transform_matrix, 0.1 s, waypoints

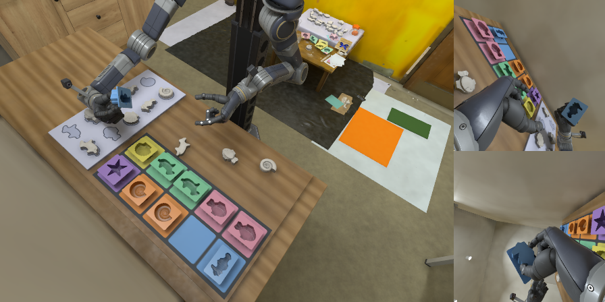R 592 -5 229, -49 66 57, 77 64 -8, 22, tips 15 21 124, 15 71 125, 7 45 63, -10 43 56, -22 42 51. L 433 170 184, 64 -76 -6, -72 -63 31, 50, tips 15 -2 125, 15 -91 126, 7 -43 74, -10 -40 66, -22 -39 60. Base. Camera 820 542 783, -45 -29 -84, -62 78 6
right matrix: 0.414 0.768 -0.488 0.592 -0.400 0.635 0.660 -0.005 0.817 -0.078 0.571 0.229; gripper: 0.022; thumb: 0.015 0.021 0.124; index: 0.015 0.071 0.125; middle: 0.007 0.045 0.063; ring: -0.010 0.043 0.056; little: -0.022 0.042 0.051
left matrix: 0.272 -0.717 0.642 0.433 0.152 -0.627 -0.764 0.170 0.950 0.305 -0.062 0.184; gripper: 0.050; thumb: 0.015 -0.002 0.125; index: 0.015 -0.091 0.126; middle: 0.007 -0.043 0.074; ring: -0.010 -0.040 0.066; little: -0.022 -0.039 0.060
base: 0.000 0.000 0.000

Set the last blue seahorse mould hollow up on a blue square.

right matrix: 0.421 0.761 -0.494 0.593 -0.400 0.644 0.652 -0.009 0.814 -0.077 0.575 0.229; gripper: 0.007; thumb: 0.016 0.036 0.121; index: 0.017 0.057 0.122; little: -0.021 0.041 0.051
left matrix: 0.221 -0.750 0.624 0.463 0.323 -0.547 -0.772 0.103 0.920 0.372 0.121 0.179; gripper: 0.051; index: 0.015 -0.092 0.126; middle: 0.007 -0.043 0.073; ring: -0.010 -0.040 0.065; little: -0.021 -0.039 0.060
base: 0.000 -0.001 -0.001
